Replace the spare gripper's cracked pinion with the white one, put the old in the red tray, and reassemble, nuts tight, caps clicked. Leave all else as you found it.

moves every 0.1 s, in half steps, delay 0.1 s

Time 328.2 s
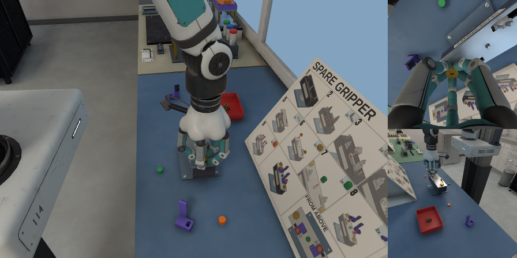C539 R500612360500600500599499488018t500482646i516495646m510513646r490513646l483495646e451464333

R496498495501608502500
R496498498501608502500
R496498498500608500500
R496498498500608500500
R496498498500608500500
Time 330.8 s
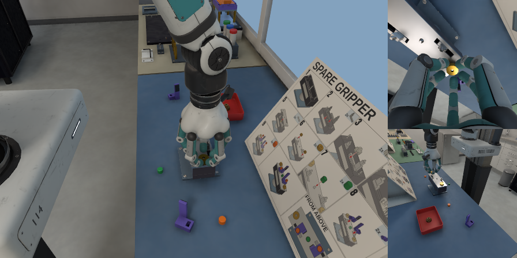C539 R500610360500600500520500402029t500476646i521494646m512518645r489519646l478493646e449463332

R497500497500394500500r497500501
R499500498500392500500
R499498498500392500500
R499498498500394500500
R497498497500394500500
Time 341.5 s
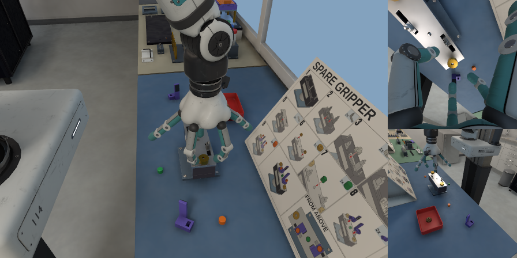C539 R500603360500600500513500401065t500453647i613463629m522530647r479530647l388464630e444460329

Rt500511500m493490500r506491500
Rt500511500m493490500r507490500
Rt500511500m497495500r503495500
Rt500511500m497495500r503495500
Rt500511500m498497500r502497500
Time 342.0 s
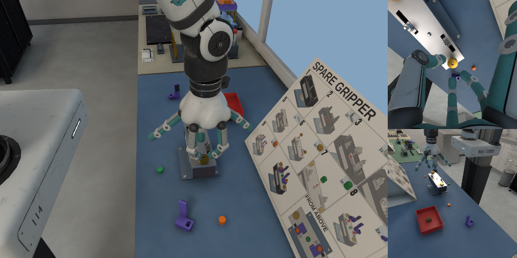C539 R500603360500600500513500401035t500471647i613463629m514519647r486519647l388464630e444460329

Rt500503500m499498499r501499499
Rt500509495i498501502m493491495r507491495l501500501
Rt500502500i500501500m499499500r501499500l500500499
Rt500501500m500501500r500501500
Rt500508496i497501502m496494496r504494496l501500501
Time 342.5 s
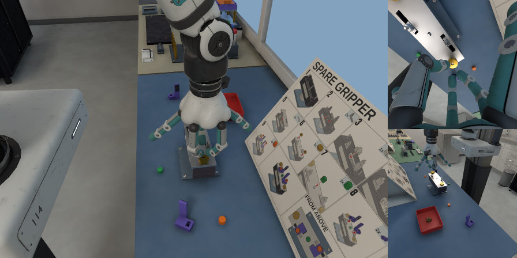C539 R500603360500600500513500401023t500478646i612464629m511515646r489515646l390464632e444460329

Rt500520489i495501504m489485490r511485490l502501502
Rt500519489i494501505m489485490r511485490l505501504
Rt500509494i494502505m494492494r506492494l506502505
Rt500486509i504499497m506512506r494512506l495498496
Rl494498495
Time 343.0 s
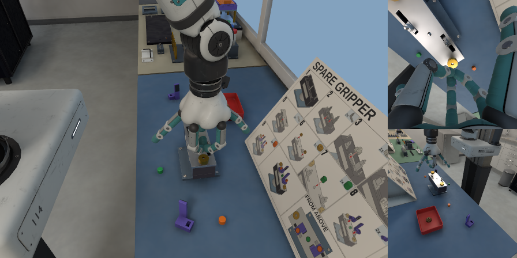C539 R500603360500600500513500401002t500491639i606465634m507506641r493506641l394465635e444460329

R497496497t500489507i506498495l493498494
R490490501501492502500
R478486505501480502500
R462494514500460500500
R446508519500440500500
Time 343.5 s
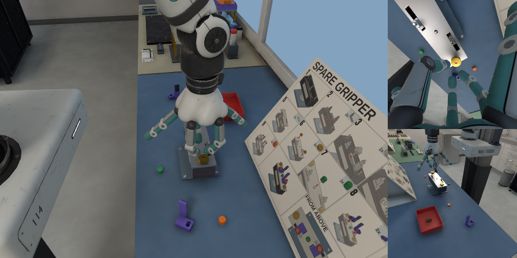C539 R495602362500600500528500404024t500480646i612464630m512516646r488516646l388464630e441459329

R440518522502424499500
R440524519502416499500
R444528518500412500500
R447534518500410500500
R452540517501412502500
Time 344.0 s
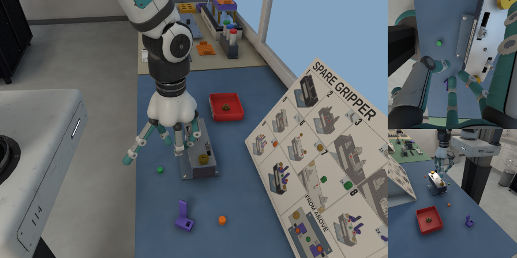C539 R480609368501600500587499451024t500480646i612464629m512516646r488516646l388464630e439459333

R453546516501414502500
R463550512500424500500
R472552507500440500500
R484544503501464502500
R494532499501482502500
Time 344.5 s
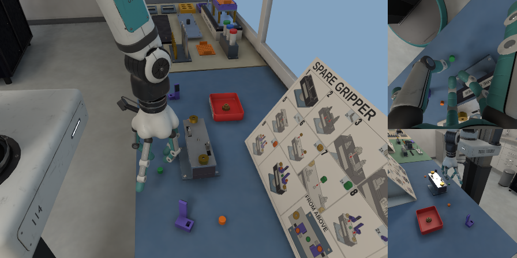C539 R472622371500600500600500510024t500480646i612464629m512516646r488516646l388464630e445465344

R499516498
hold
hold
R499512498
R499528498
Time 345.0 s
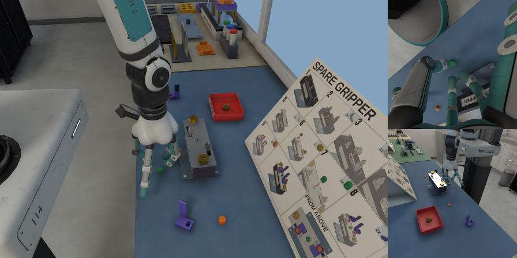C539 R472625371500600500599500513024t500480646i612464629m512516646r488516646l388464630e448467346

R499532498
R499526498502500499500
R497518497
R497512497
R500506497
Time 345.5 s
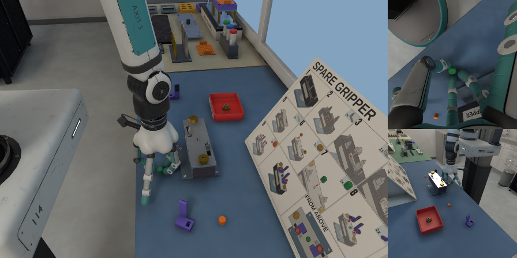C539 R471632371500600500599500513024t500480646i612464629m512516646r488516646l388464630e452471351

hold
R499498498
hold
Rt500502500
Rt500505500m498497500r502497500
hold
Rt500505500m498497500r502497500
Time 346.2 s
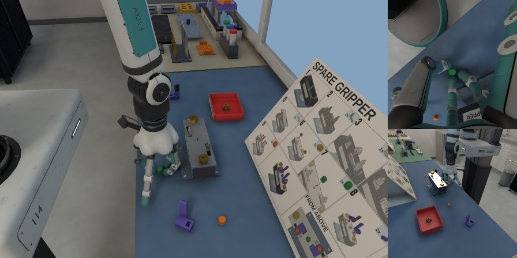C539 R472632371500600501599500513020t500483647i612464629m511515646r489515646l388464630e452472351

Rt500505500m497497500r502497500
Rt500505500m497497500r502497500
Rm497496500r503496500
Rt500503498m499498499r502498499
Rt500508495i496501503m497495496r504495496l502500501
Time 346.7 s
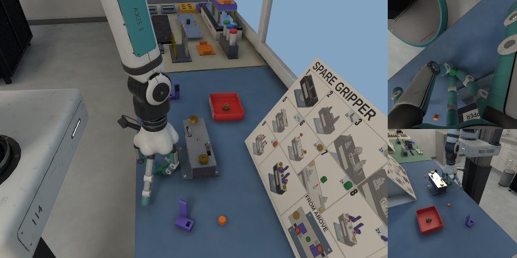C539 R472632371500600501599500513013t500488648i612464629m509512647r491512647l388464630e452471351

Rt500513492i494502505m494491493r506491493l505502504
R499498498i494502505m493491493r507491493l507502506
R499490498i494502505l505502504
R499478498i494502505l503501503
R500462497500494500500i494502504m494492495l502501502
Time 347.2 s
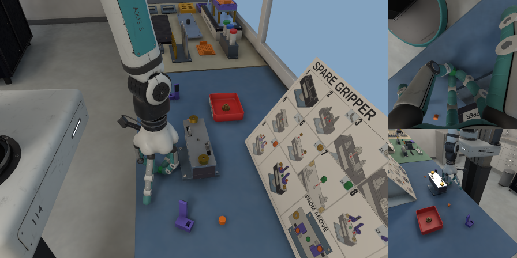C539 R472631371500600501599500513010t500489646i605466636m508511646r491511646l398467639e451470349

R503446497500486500500i494502504
R513424503500474500500i494502504l501500501
R522408508500464500500i493502504
R541404512499456498500i493502504
R559414518499452498500i494502503r507493495
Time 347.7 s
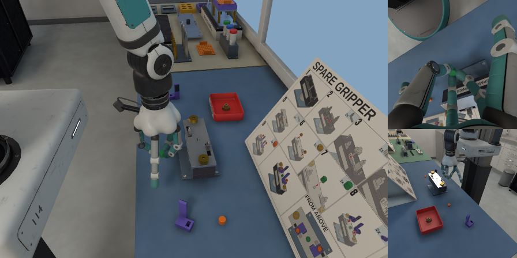C539 R475613372500600501594500534011t500489646i595469642m509511646r491511646l400468640e439460336

R575438524500452500500i495502503
R583462527500458500500
R575490524500468500500
R555512516500478500500
R528526508
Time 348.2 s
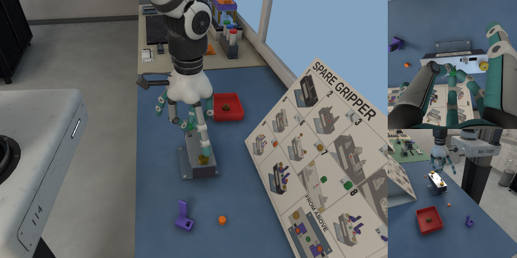C539 R495602379500600501575500566011t500489646i589471645m509511646r491512646l400467640e444462337

R508528501499496498500
R499516498
hold
Rm493492494
hold
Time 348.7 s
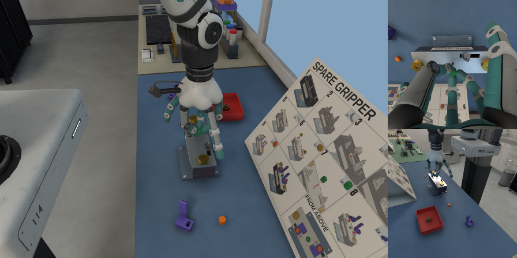C539 R497606379500600500573500569011t500489646i589471645m509511646r491512646l400467640e447464339

R497502497
R496510495
R496518495
R496516495
R497510497
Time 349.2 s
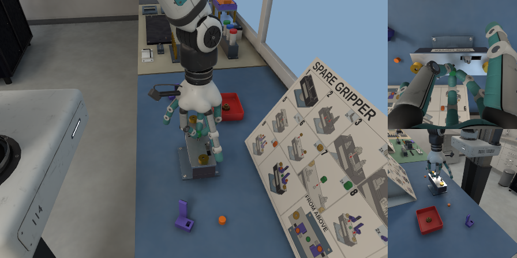C539 R497609379500600500573500568011t500489646i589471645m508511646r491512646l400467640e449465341

R499508498
R499508498
hold
R499502498
hold
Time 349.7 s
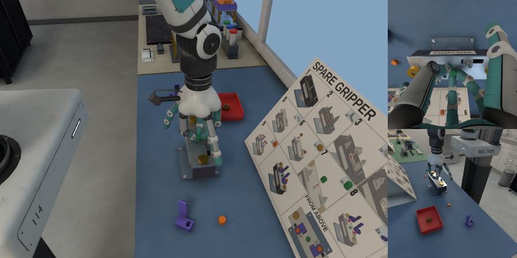C539 R497611379500600500573500568011t500489646i589471645m509511646r491512646l400467640e450466342

hold
Rt500509495m494494496r505494496
Rt500503499m498498499r502498499
Rt500499500m501500500r500501500
hold
Rt500499499m500501499r500501499
Rm500501500r499501500
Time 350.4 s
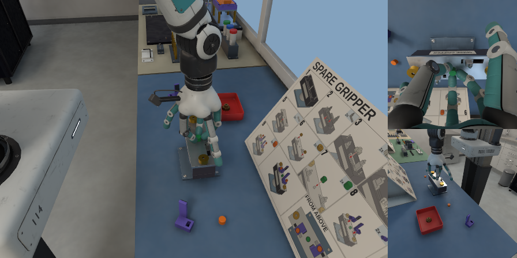C539 R497612379500600500573500568014t500487646i589471645m510513646r491513646l400467640e450466342

Rt500497500m501503500r498503500
Rt500492500i508497496m504506500r496505500l496499497
Ri513496492m503505500r497504500l493498495
Ri513496492m502503500r498502500l493498494
Ri512496491m500500501r500500501l493498494
R497496497i512496491l493498494
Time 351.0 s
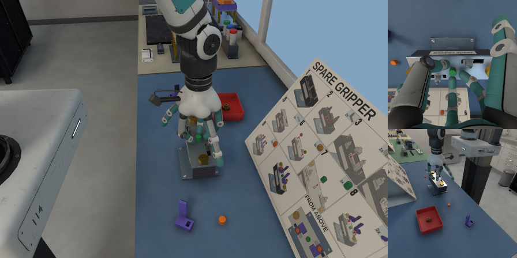C539 R497612379500600500573500568027t500479646i602467638m513518646r487518646l394466635e450466342

R497492497
R499486498i505498495l497499497
R499482498
R499480498i502499498
R499480498
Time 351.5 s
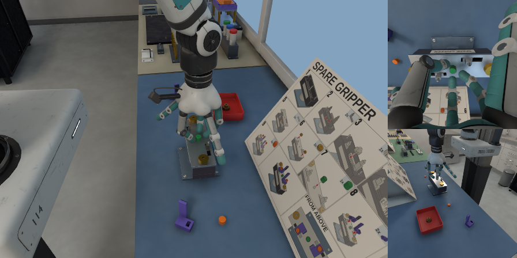C539 R497609379500600500573500568026t500479646i609464632m512517647r488517647l388464630e448465340

hold
R499494498i501500499
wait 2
Rt500501501m499498500r501498500
Rt500504501m497495500r503496500
Rt500505500r503496500
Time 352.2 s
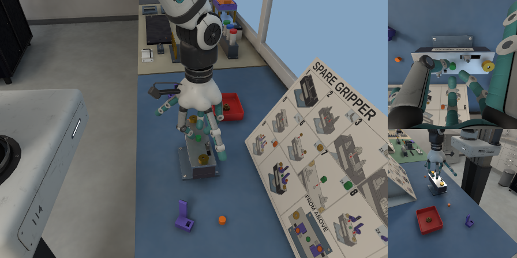C539 R497607379500600500573500568025t500479647i612464630m512516647r488516647l388464629e447464339

Rt500506500m496495500r503495500
Rt500506500m496495500r503495500
Rt500506500m496495500r504495500
Rt500506499m496495499r504495499
Rt500506499m495494500r504495499
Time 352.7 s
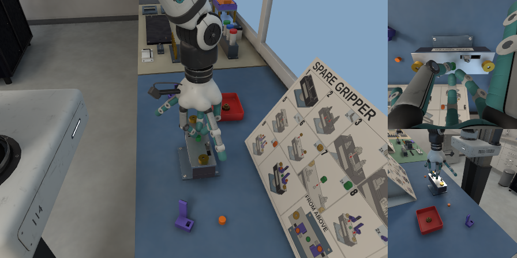C539 R497607379500600500573500568007t500489647i612464630m507509648r493510647l388464629e447464339

Rt500505500m495494502r505494502
Rt500504500r505495501
Rt500503498i499500500m494494497r505496495l500500501
R499502498t500508496i496501503m491490495r508492493l504501504
R499504498t500504498i494502505m494494497r506496496l506502505
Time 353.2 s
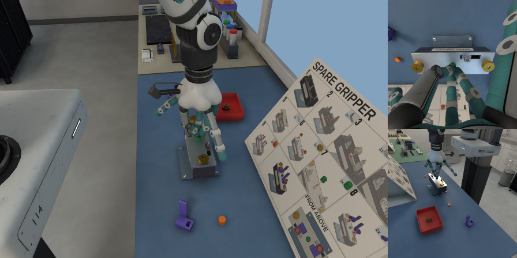C539 R497607379500600500573500568000t500494647i611464630m506505650r493505649l387463629e448464340

R499504498t500504498m494495497
R499504498i496501504r506496497
R499508498i495502504
R497512497
R497518497i498501501l496499497
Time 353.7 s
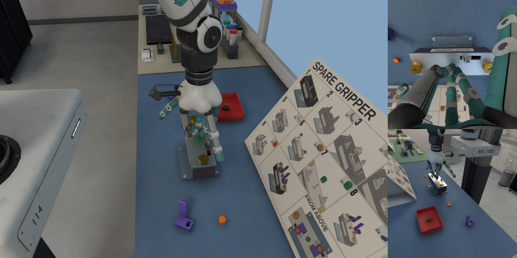C539 R497609380500600500573500568000t500493647i604466637m506504650r493505649l397467638e449465340

R496522495i499500501r505497497
R496526495t500506496m493494496r506496496
R496532495t500507496m493494496r507496496
Ri500500499
R496532495t500508496i501500499m493495496r508496496
